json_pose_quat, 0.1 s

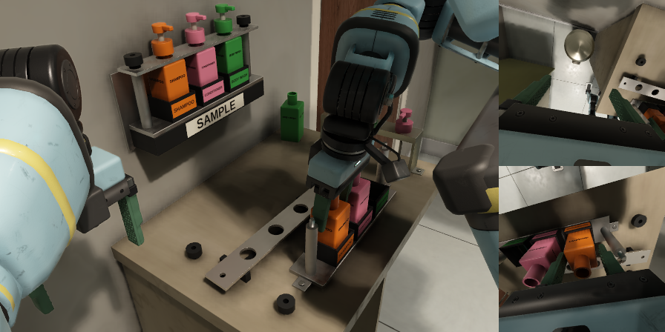R 391 -5 891, 12 0 -99, 1 100 0, 59. L 518 322 978, 0 0 -100, 0 -100 0, 110. Base. Camera 162 465 1309, 54 -65 -54, -79 -61 -6
{"right": {"position": [0.391, -0.005, 0.891], "rotation": [0.062, 0.005, 0.998, 0.001], "gripper": 0.059}, "left": {"position": [0.518, 0.322, 0.978], "rotation": [0.000, -1.000, 0.000, 0.000], "gripper": 0.110}, "base": [0.000, 0.000, 0.000]}

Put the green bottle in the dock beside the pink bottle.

{"right": {"position": [0.390, -0.005, 0.898], "rotation": [0.061, 0.004, 0.998, 0.001]}}
